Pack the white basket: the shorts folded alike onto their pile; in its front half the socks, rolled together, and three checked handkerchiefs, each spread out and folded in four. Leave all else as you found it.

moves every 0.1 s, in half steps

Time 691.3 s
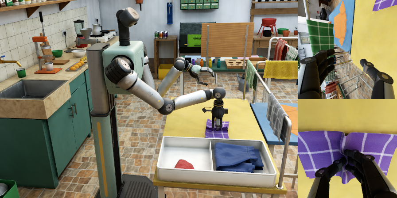C522 R599708650501600502512498599000t500489644i523501645m500507647r477500645e517659626 L599654730585550485451587509066t500542645i523460647m500459647r477459647e502681710

Re520474515
Re521470519
R499498498e519468523
Re513476520
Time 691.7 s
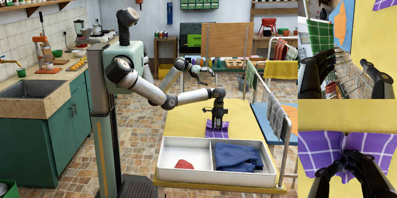C522 R599708650501600502512498599000t500489644i523501645m500507647r477500645e521653630 L599654730585550485451587509066t500542645i523460647m500459647r477459647e502681710

hold
R496498498
hold
hold
hold
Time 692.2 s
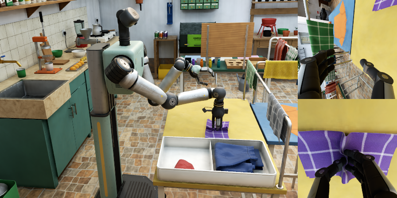C522 R599708650501600502512498599000t500489644i523501645m500507647r477500645e521652630 L599654730585550485451587509066t500542645i523460647m500459647r477459647e502681710

R496494498e502492506 L499492498e504494499
R496484498e502482506 L499482498e504484499
R497472500e501472504 L496472498e502472496
R496462498e500462503 L496462498e502462493
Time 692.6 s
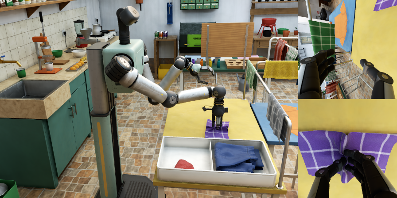C522 R599705650500600502512498599000t500489644i523501645m500507647r477500645e522649631 L599651730585550485451586509066t500542645i523460647m500459647r477459647e502678710

R496454498e501456502 L496452498e503458503
R497446497e503454497 L497446500e503460520
R497446497e503454497 L497448500e504460517
R496450498e503454500 L497450497e504458505
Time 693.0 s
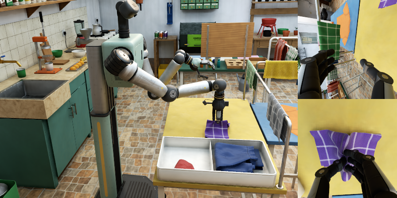C522 R599694650500600502512498599000t500489644i523501645m500507647r477499645e522640630 L599640730585550485450586509066t500542645i523460647m500459647r477459647e502670714

R496454498e503456503 L497454497e503458497
R497458497e499458506 L496458498e504458492
R496460498e499458506 L496458498e504456492
R497456500e501456504 L497454497e505456493
